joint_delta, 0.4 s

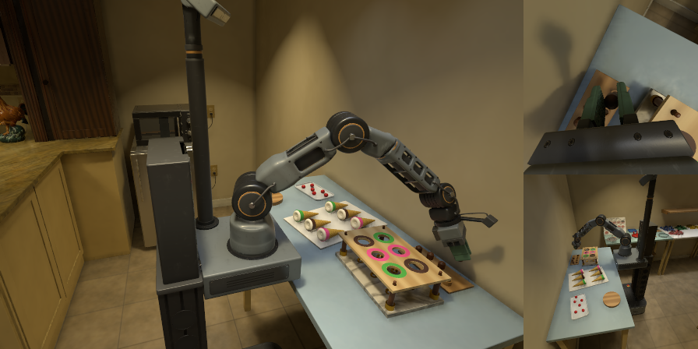R joints 18 46 83 -36 29 64, 629 -238 988, 32 -41 -86, -79 -61 0, 21. Torso joints 580. Base. Camera -158 -756 1522, 29 88 -37, 95 -31 1

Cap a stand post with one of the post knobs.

R549375677433465582479 B500500500
